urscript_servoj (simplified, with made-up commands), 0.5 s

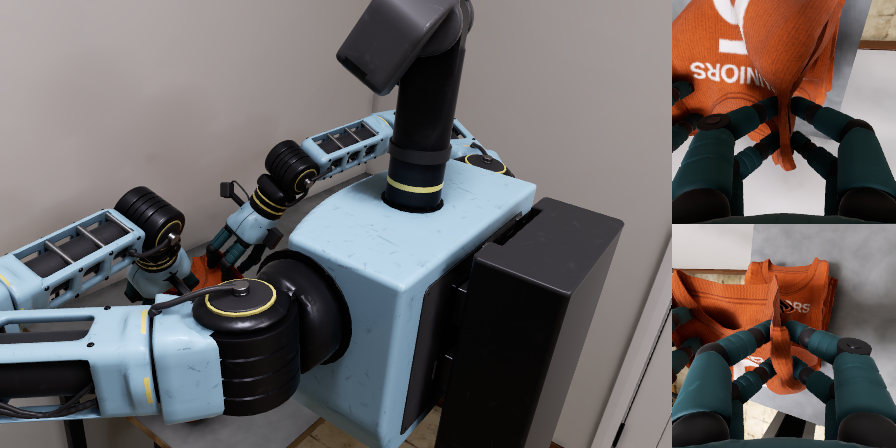R joints 97 51 -99 132 -110 61 -7, 423 -62 212, 36 34 -87, 13 -94 -32, 0, tips 19 -10 129, 19 6 128, -19 8 128, -19 -9 129. L joints 85 51 -87 132 -113 68 170, 424 60 213, 37 -34 -87, 13 94 -31, 2, tips 18 11 129, 19 -8 129, -19 -8 128, -19 11 130. Torso joints 728. Base. Camera -217 526 747, 51 -73 -45, -79 -60 8
right: servoj([1.6883, 0.8889, -1.7315, 2.3077, -1.9211, 1.0697, -0.1189])
right: rq_move(255)
right: set_thumb([0.019, -0.010, 0.129])
right: set_index([0.019, 0.006, 0.128])
right: set_middle([-0.019, 0.008, 0.128])
right: set_ring([-0.019, -0.009, 0.129])
left: servoj([1.4750, 0.8870, -1.5187, 2.2995, -1.9691, 1.1855, 2.9707])
left: rq_move(250)
left: set_thumb([0.018, 0.011, 0.129])
left: set_index([0.019, -0.008, 0.129])
left: set_middle([-0.019, -0.008, 0.128])
left: set_ring([-0.019, 0.011, 0.130])
set_torso([0.728])
set_base([0.000, 0.000, 0.0000])

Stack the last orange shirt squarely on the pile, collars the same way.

right: servoj([1.6339, 0.8518, -1.7555, 2.1919, -1.9121, 1.0189, -0.1916])
right: set_thumb([0.019, 0.013, 0.115])
right: set_index([0.019, -0.025, 0.104])
right: set_middle([-0.019, -0.025, 0.104])
right: set_ring([-0.019, 0.025, 0.103])
left: servoj([1.4260, 0.8496, -1.5429, 2.1835, -1.9719, 1.1389, 2.9064])
left: rq_move(255)
left: set_thumb([0.019, -0.012, 0.115])
left: set_index([0.019, 0.026, 0.103])
left: set_middle([-0.019, 0.025, 0.103])
left: set_ring([-0.019, -0.026, 0.103])
set_base([0.000, 0.000, 0.0001])
